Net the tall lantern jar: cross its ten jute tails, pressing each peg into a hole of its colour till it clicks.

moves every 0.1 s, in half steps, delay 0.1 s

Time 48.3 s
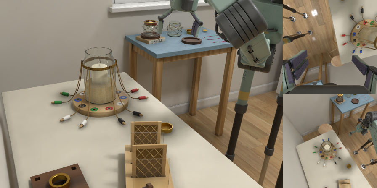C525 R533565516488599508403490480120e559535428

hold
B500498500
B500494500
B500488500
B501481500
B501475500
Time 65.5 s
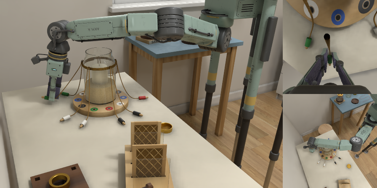C525 R418619497475597498507499400014e522549485

R487498503500502513500
R488500504499502511500
R490502503500500510500
hold
R497500500
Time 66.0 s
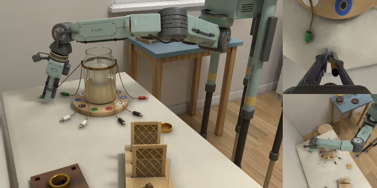C525 R415619497466594498506500400014e524549483

hold
hold
R497502500
R494502499
hold
hold
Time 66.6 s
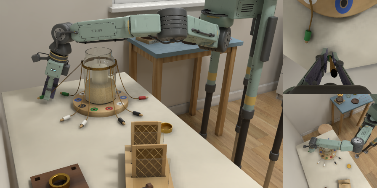C525 R414619497466594498507500400014e523549484

hold
R516492488499488496493
R533482474501474489500e513484497
R552470462504456482500e516486495
R564464452507444477500e515494490
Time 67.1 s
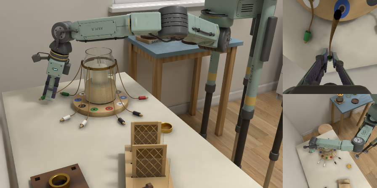C525 R419616494471596495519500402013e526547483

R573466448510434474500e515496490
R578470444515426470500e515494493
R579474451521424471500
R576476458526426472500
R568482464537430469500
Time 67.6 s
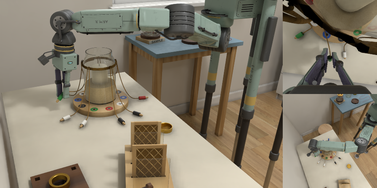C525 R436609482495600496568501426012e529545481

R561486468547436469500
R550494473555446472500
R546496474560450476500e496552485
R541500481559456482500
R539504488553460489500
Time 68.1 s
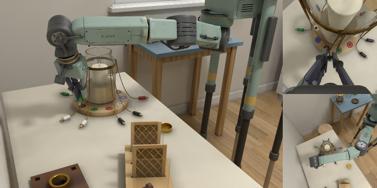C525 R452605473511589545597500477012e531556476

R533512494542468495500
R529518498533474497500
R521518501524482499500
R514516502517488499500
hold
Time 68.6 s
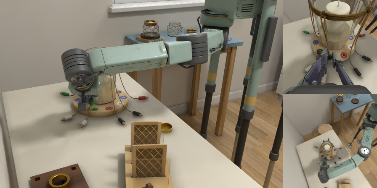C525 R459608472500571571600500500012e540565470

R503504500503498500500
R500500500
hold
hold
R500504510500500503500
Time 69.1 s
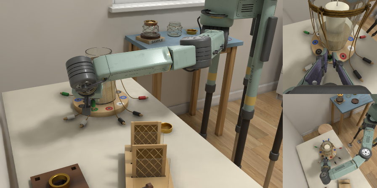C525 R460609473498568574600500503012e542566469

R501508517501500504500
R501510517
R500510513
R499510506
R500510497
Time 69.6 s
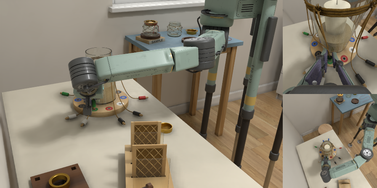C525 R460611476497567574600502503012e544567467

R500512497500498500500
R499516498
R500518500500494500500
R500516500500490500500
R500516500499488498500
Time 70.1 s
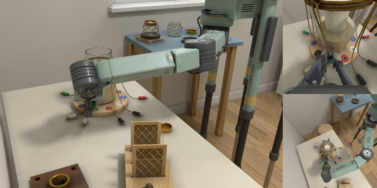C525 R460613475494567574600503506012e547568466

R500518500499488498500
R500518500499486498500
R500518500499488498500
hold
hold
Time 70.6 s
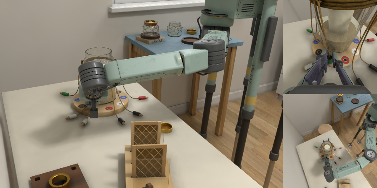C525 R460614476486567573599503516012e552568465

hold
R500508500
R500504500499498498510
R500504500499498498505
hold
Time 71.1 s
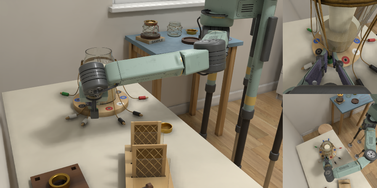C525 R460614476486567573599502517013e552568465

hold
R500500497
R501490492498500501500
R502480483497500500500
R503464472492500499500
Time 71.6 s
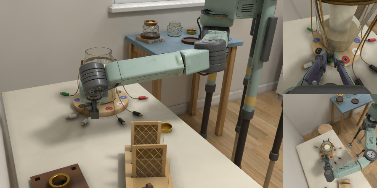C525 R460614475486567572599502517018e552567465

R501460466485504497500
R486470463469516496500
R469488466454532496508
R450494478446546499500
R441496490446556502500
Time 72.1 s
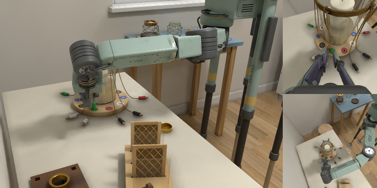C525 R458606466495581558600502506018e543559470

R435496505449564507500
R434498519457568510500
R434500536469572512500
R435500553477578513500
R441502567484578512500
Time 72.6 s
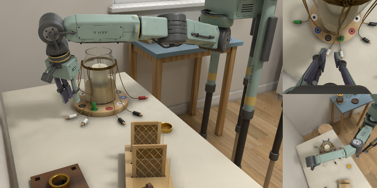C525 R442605469510597520587501451026e522552484

R450502575487578513500
R460504582491580512500
R469504587494580512500
R481504593497580512500
R496504592499578511500e508482497
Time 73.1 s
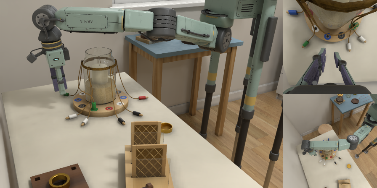C525 R429606491506600502526500404026e516549490

R509504592501580507500e516482495
R521506588502576506500
R532506587504580505500
R544508580502578503500
R554512569503578500500
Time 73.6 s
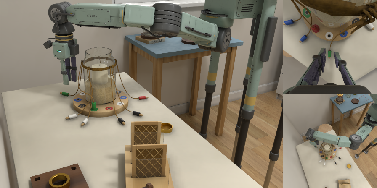C525 R433608512500600500462500407026e520546488

R560516560503578500500
R559522543503570500500
R555526528502558499500
R541522516502542499500
R529518511502528499500
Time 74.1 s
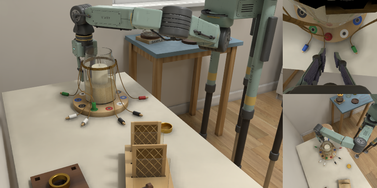C525 R447612526499600501414500449026e527547482

R514508505502514499500
R506502501
hold
hold
R500514500497500500500
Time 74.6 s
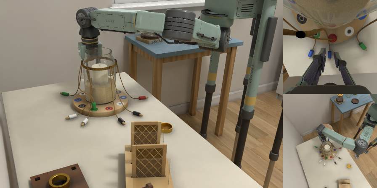C525 R451614527500600501408500461026e529549480

R500526500497502500500
R500532500
R500528500
R500520500499500498500
R500512500
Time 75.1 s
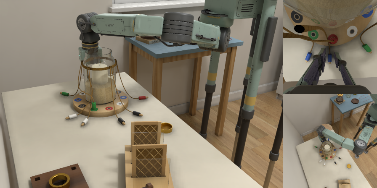C525 R451621528500600500408500462026e527551480

hold
hold
hold
R500500500500500500487
hold
hold
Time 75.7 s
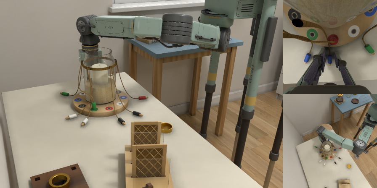C525 R451622528501600500408500462025e527552480

hold
hold
hold
R498498501
R498492504
R497490515508500504500
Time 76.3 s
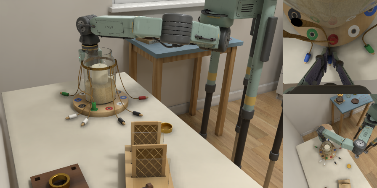C525 R451621528501600500408501462014e527551480

R494490535519500508500
R491492547527500512500
R492494552531500514500
R493496543529500511500
R495498529521500507500
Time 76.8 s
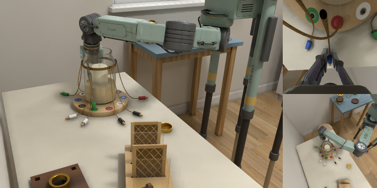C525 R449619538491597521408500462014e530558476

R496498521514500505500
R498500517509500505500
R498500514508500504500
R499500511508500504500
R499500508507500502500
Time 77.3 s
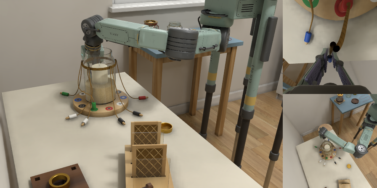C525 R448619543488595530408500462014e531562475

hold
hold
hold
R490492485488500494493
R481480466474502490500
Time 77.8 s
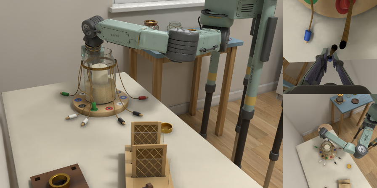C525 R448618542489595529408500462013e531561475

R468466443456502483500
R461462427446502479500
R455458413435502475500
R458458404426504474500
R464464399422504472500
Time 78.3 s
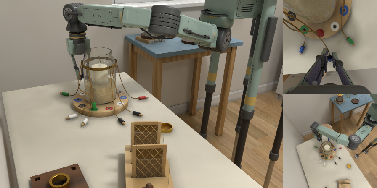C525 R438609523508598481407501464012e514545494

R474472396422504472500
R490486403427504475500
R503498416437504481500
R519510437452504484500
R528518455467504487500
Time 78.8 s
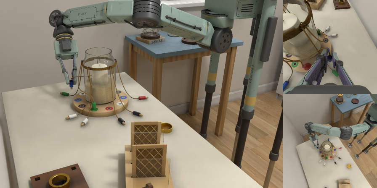C525 R437606501524568431406500467012e503544509

R528522471479502493500
R520518484490500497500
R512512496
hold
R500502500500500500500
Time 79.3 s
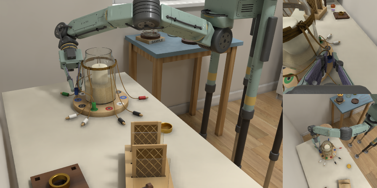C525 R441610497526561425405500468012e504545508

hold
R502500499
R505504493504500499500
R507508489506500498500
R506510485506500498500
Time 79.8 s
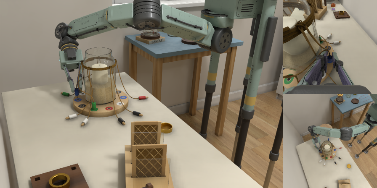C525 R442610495526562426405501468012e505545506

R504512489
R502510496
R500510503
R498514504
R498516501500498500500
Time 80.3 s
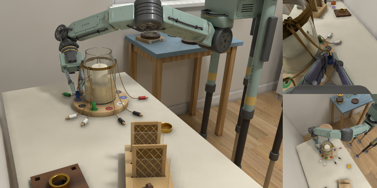C525 R442612494526562426405502468012e505546506

R500518500500494500500
R500516500502490499500
R498518501502488499500
R497520500503488500500
R499520498503488500500
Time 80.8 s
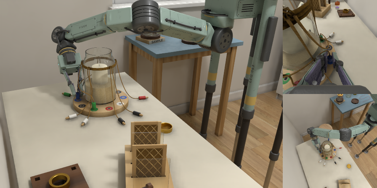C525 R442613495532562428408502461012e503548507

R499520498503490500500
R500520500503494500500
R498518501
hold
hold
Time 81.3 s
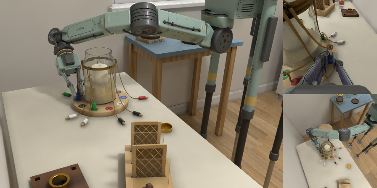C525 R442614494537562431411502455012e501551508

R498508501
R498504501503500500510
R498502501503500500505
R499500498500500500500
hold
R498498501
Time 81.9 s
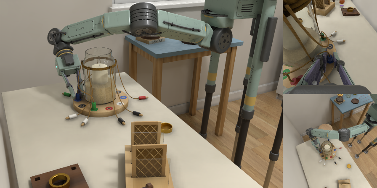C525 R442615494537563431411503455018e501551508

R496492508
R492482519
R486474531501500502500
R476470541504500505500
R456470547512500509500
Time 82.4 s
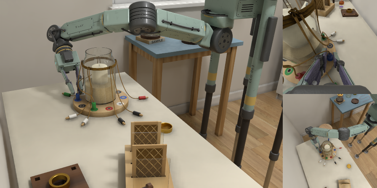C525 R440611498536563431411502455018e500550511

R439474548524498514508
R447484536537486524500
R471492518546474530500
R490496503547460534500
R497500502547452537500
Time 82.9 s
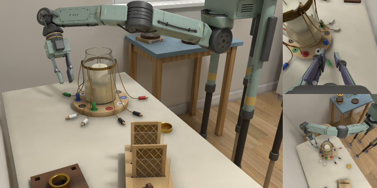C525 R429606508530582452415500447026e498550515

R498510504544448540500
R498518507538448542500
R502526509528450536500
R507530509521456530500
R506532508513464520500
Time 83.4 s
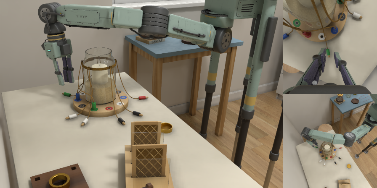C525 R429610510507600495449499414026e514550492

R505528506507474512500
R504518505505486506500
hold
hold
hold
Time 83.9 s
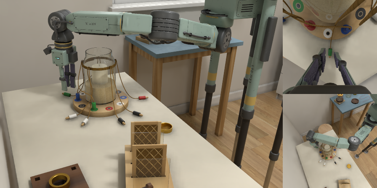C525 R430614511499600501464500407026e518551487

R505500496499506498500
R509502493499508498500
R509514493499508498500
R506526495499506498500
R505530496499504498500
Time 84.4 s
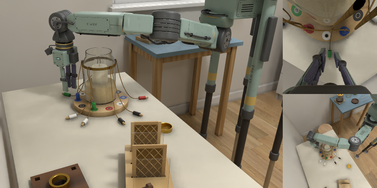C525 R431616510500600500459500409026e518552486

R503526498
R502520499500502500500
R500516500
hold
hold
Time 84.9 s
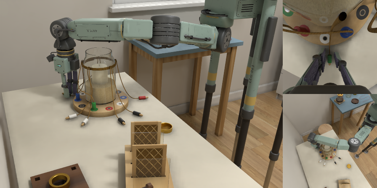C525 R432622509501600500457500410026e518555486

R500500500500500500487
R500500500
hold
hold
R500498500
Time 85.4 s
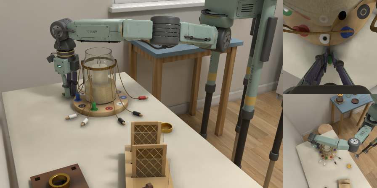C525 R432622509501600500457500410014e518555486

R498494501
R492490503500500503500
R478490507505500513500
R462492510511500524500
R455494510515500529500
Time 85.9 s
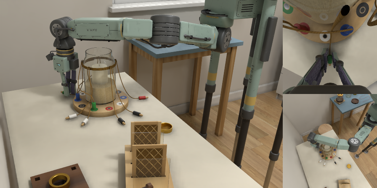C525 R430620510497600501457499410014e519554486

R456494512515500529500
R466496509511500524500
R478498507508500517500
R484500505504500512500
R485500504505500509500
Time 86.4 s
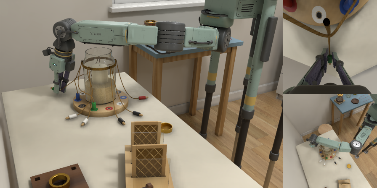C525 R420619513475596512457500410014e523559481

R488500504505500509500
R490500503503500508500
hold
hold
hold
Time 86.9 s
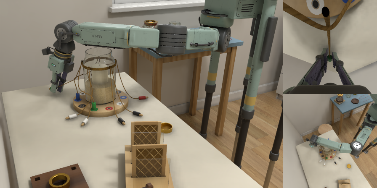C525 R417619513469594514457500410013e523560480

hold
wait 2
R515492509494498489493
R530482519489496476500
R551470533484496460500
R571464539478494446500
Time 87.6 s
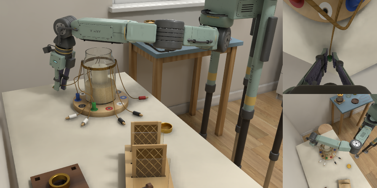C525 R423616517484598507459500409013e519554485

R587460543472492435500
R599460542470490429500
R604468533472490425500
R607478520474490424500e450494569
R595490507475490433500e465474568
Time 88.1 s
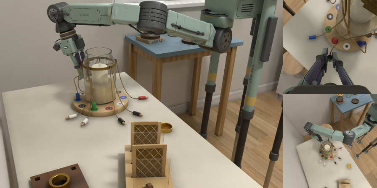C525 R445608525537592487466501406012e508547500

R580496496480492442500e475452578
R560504483487492457500e483454569
R546514471490492467500e488474550
R531520468494494479500e492494522
R517520474496496488500e494508505
